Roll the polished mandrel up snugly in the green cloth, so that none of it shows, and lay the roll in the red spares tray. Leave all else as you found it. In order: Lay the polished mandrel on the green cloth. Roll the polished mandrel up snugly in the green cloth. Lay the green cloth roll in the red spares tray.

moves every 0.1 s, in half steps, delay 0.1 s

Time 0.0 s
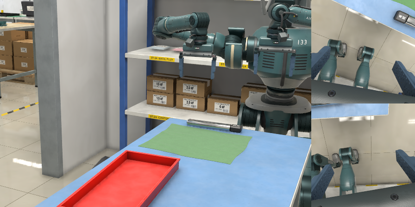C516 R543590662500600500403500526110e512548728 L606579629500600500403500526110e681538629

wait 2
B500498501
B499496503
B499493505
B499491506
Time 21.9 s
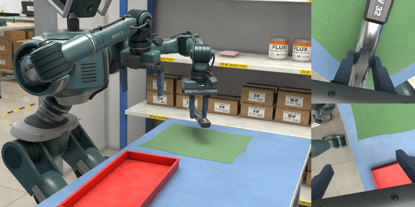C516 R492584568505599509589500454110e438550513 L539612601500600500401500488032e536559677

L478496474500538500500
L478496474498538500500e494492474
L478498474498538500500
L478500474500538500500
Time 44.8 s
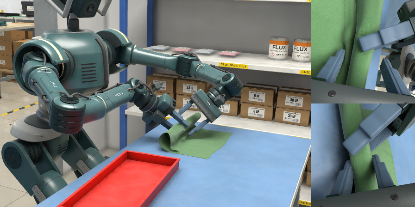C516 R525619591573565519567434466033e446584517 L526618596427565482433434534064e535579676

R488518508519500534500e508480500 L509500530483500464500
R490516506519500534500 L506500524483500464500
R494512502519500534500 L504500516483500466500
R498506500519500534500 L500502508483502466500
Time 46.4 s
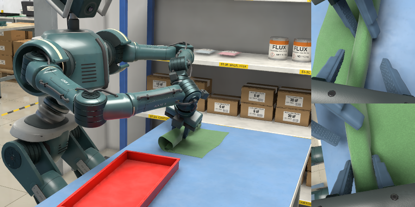C516 R523623592491579561581541459033e461584526 L527617603509579440419541542064e533574712

R502478498517500534500 L499502464483500464500
R502480498519500534500 L501504454483500464500
R502482498515500528500 L503502458485500470500
R500490500508500516500 L500500476
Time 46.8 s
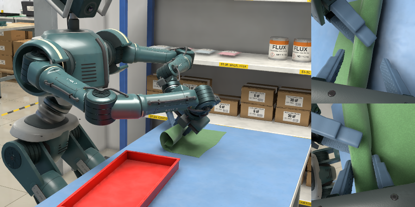C516 R524619592473566570568565466033e467584532 L527618596527566430432565535064e533579707

R500496500
hold
hold
L502500500500500500460
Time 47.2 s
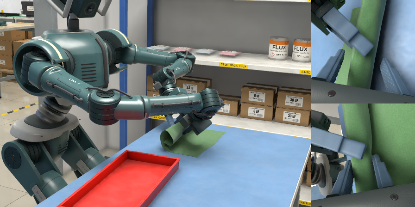C516 R524618592468561572563571468033e469584534 L527618593532562428437570533064e534582705

L500500500500500500460
L500500500500500500460
L500500500500500500460
L500500500500500500490
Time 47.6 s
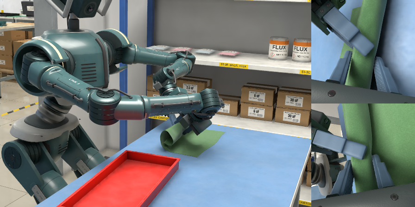C516 R524618592468561572563571468033e469584534 L527618593532562428437570533035e534582705

L498502500500500500490
L496504502500500500490
L496504502500502500490
R502494500502500500500 L496504502500502500490
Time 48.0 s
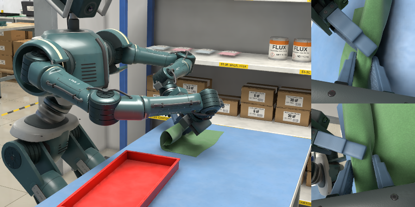C516 R523619592468562572563570468033e468585534 L528617593532561428437571532025e534582705

L496504502502500500490
L496504500502500500490
R502494498 L496504500
hold
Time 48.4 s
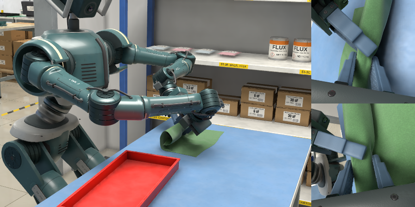C516 R523619592468562572563571468033e468585534 L528617593532561428437571532024e534582705

hold
hold
R502494498502500500531
hold
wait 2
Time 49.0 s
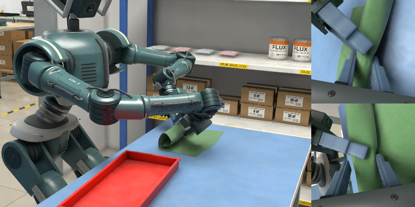C516 R524618592468561572563571468049e469584534 L527618593532562428437571533024e534582705

hold
hold
R498500496496500494500 L498500502502500506500
R490498480490500482500 L490508506508500518500
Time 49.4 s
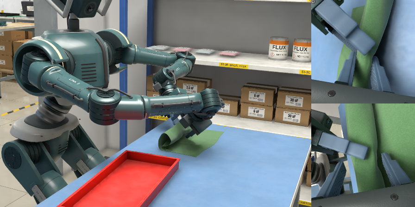C516 R524618592468561572563571468064e469584534 L527618593532562428437570533024e534582704

R483496464485500470500 L484514508513500530500e504476494
R481496464483502466500 L482518508517500534500
R481498472483502464500 L486518508517500536500
R484498482481500466500 L490516508517500536500
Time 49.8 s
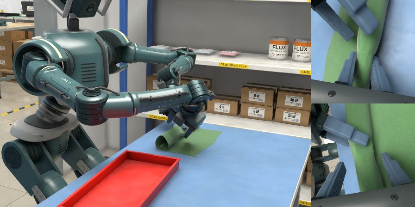C516 R520618585483574565576552461064e461582526 L524622594518574435424552539024e534578703

R488496488481500466500e457482465 L494508504517500534500
R492498494483500466500e463482471 L496504502517500534500
R496500498483500464500 L500502500517498536500
R498502500483500466500 L502500498517498536500
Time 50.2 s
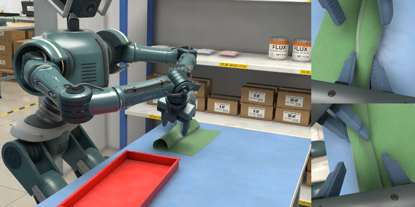C516 R518617583503583555586526456064e452579519 L523624595497584446414526544024e535576701

R498502502483500466500 L500500498517500534500
R498500500483500466500 L500500500517500534500
R498500500481500466500 L500498500517500536500
R498498500481500466500 L502496500517500536500
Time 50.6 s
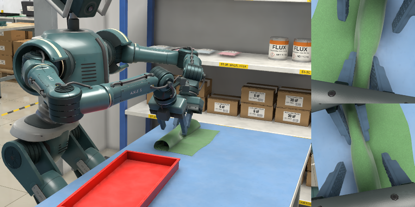C516 R518617583525586544589498455064e446578515 L523624595476587457411498545024e536576695

R498498502483500466500 L502496500517500536500
R498500500483502466500 L502496500517500534500
R500502502483502466500 L502494498517500534500
R504504506481500464500 L502490498517500534500e499502460
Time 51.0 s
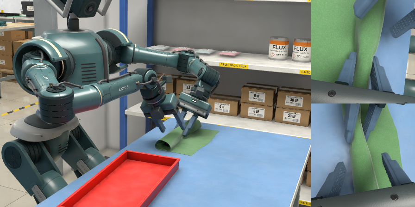C516 R517617584546583533585470456064e441577513 L524624595454583468415470544024e536579688

R510504512481500464500 L502486500517500534500
R518504518483500466500 L502482500517500534500
R528502523483500466500 L502478498517500536500
R538504527481500466500 L502476498517500536500
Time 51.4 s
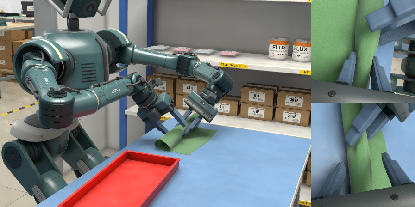C516 R520618587566572523574445462064e440581513 L524621595434572478426444538024e536580680

R536502525485500470500 L502480498515500530500
R522500514490500482500 L500488500510500516500
hold
L500498500
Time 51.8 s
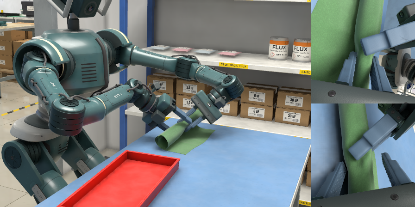C516 R526618591577561517563429468064e446586517 L524618594423561484437429532024e534581672

hold
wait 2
R500500500500500500460
R500500500500500500460
R500500500500500500460
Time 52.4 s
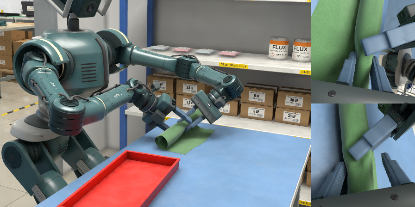C516 R526618591577561517563429468059e446587517 L524618594423562484437429532024e534581671

R500500500500500500460
R500500500500500500460
R502496500500500498490
R502498500500500498490
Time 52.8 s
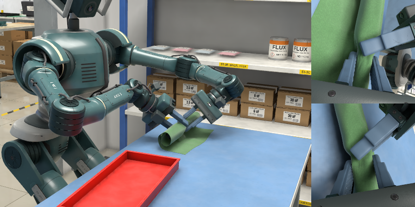C516 R526618591577561517563430468033e446587517 L525618594423562483437430532024e534581672

R502498500500500500490
R502498498500500500490
hold
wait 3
L498500502500500502540
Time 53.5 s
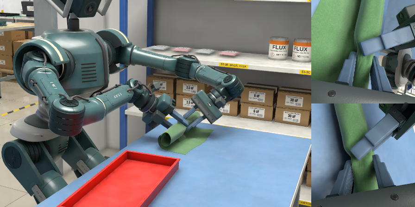C516 R526618591577561517563430468033e446587517 L525618594423562483437430532024e534581672

hold
hold
hold
hold
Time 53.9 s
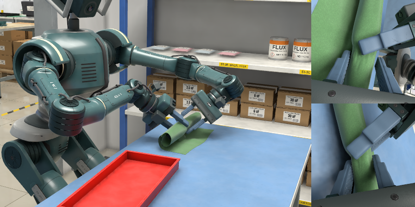C516 R526619590577561517563429468033e446587517 L524618594423561483437429532049e534582672

hold
hold
hold
R496502504504500506500 L504498508496500492500
R488508508510500518500e506482498 L514496522490500480500
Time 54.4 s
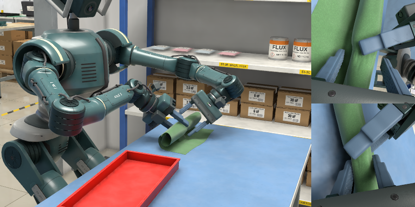C516 R526618590577561517563429468033e446587517 L524618594422561483437429532064e534582672

R484514510515500530500 L519494534485500470500
R484518508519500534500 L515498536483500466500e511474574
R486518506519500534500 L509500532483500464500e507476572
R490514504519500534500 L506500526483500464500
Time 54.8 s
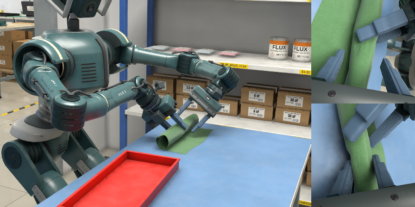C516 R523622592565573523575446462033e447583517 L527617600435572477425445538064e536578684

R494510504517500534500 L504500518483502466500
R498508500517500534500 L502502508483502466500
R500508500519500534500 L500506502483500466500
R502506500519500534500 L498506502483500466500
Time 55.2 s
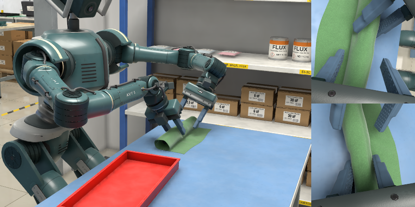C516 R522625593545583533585471457033e449581517 L528617604455583467415471544064e536576696

R502504500517500536500 L498506502483500466500
R502502500517500536500 L498504502481500466500
R502498500519500534500 L498500502481500466500e491492540
R502494498519500534500 L498496502483500466500
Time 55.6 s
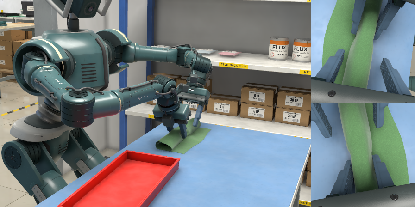C516 R522626592523587544589500455033e453582520 L528618604477587456411499546064e535575704

R502490498517500534500 L500494502483500464500
R502490500517500534500 L500496502483500464500
R502488500517500534500 L500496500483500466500
R502486498519500534500 L498498492483500466500
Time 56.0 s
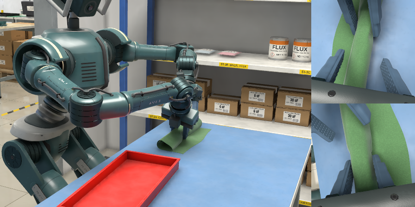C516 R523625592501583555586528457033e458583524 L528618605499583445415528544064e533574711

R500484498519500534500 L496500482483500464500
R502482498519500534500 L498500474483500464500
R502478500517500534500 L499502464483500464500
R502478500517500536500 L503504454483500466500
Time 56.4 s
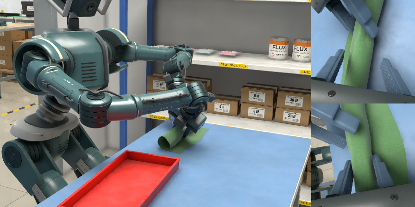C516 R523622592481573566575554462033e464585530 L527617601519573435425553539064e532577712

R502482498515500528500 L503504458485500472500
R502490498508500514500 L502502476490500484500e504512484
R500496500502500504500e504494502 L500500494e502502492
hold
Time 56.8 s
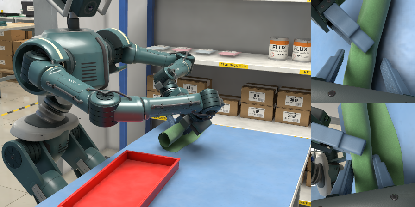C516 R524618592468561573563570468033e468586535 L528618594531562428437570532064e533582706

hold
hold
L500500500500500500460
L500500500500500500460
L500500500500500500460
